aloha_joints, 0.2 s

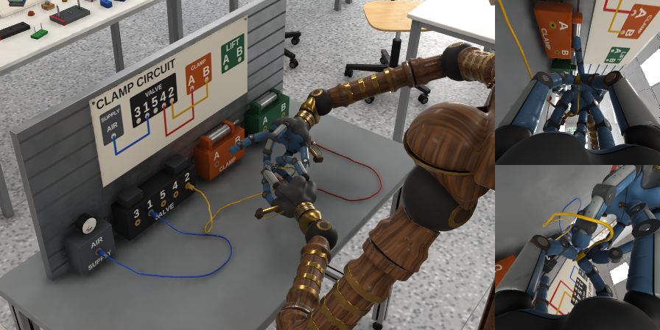R joints 52 70 -109 86 -22 48 76, 682 -50 133, -2 97 -25, 0 25 97, 8, tips 0 -13 162, 116 0 176, 0 14 162, -115 0 177. L joints 64 38 -125 114 -65 -39 -37, 652 -51 134, 88 -48 5, 33 68 65, 30, tips 0 24 179, 24 0 179, 0 -25 179, -25 0 179. Torso joints 399. Base. Camera -217 1160 1286, 50 -62 -61, -78 -63 0
[1.118, 0.662, -2.180, 1.986, -1.129, -0.679, -0.644, 0.15, 0.000, 0.024, 0.179, 0.024, 0.000, 0.179, 0.000, -0.025, 0.179, -0.025, 0.000, 0.179, 0.905, 1.218, -1.908, 1.493, -0.388, 0.844, 1.332, 0.04, 0.000, -0.013, 0.162, 0.116, 0.000, 0.176, 0.000, 0.014, 0.162, -0.115, 0.000, 0.177, 0.399, 0.000, 0.000, 0.000]

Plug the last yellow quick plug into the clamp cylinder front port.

[1.118, 0.662, -2.180, 1.986, -1.129, -0.680, -0.644, 0.10, 0.000, 0.019, 0.179, 0.018, 0.000, 0.179, 0.000, -0.020, 0.179, -0.020, 0.000, 0.179, 0.905, 1.218, -1.908, 1.494, -0.388, 0.843, 1.333, 0.00, 0.000, -0.010, 0.160, 0.116, 0.000, 0.176, 0.000, 0.007, 0.157, -0.116, 0.000, 0.177, 0.399, 0.000, 0.000, 0.000]
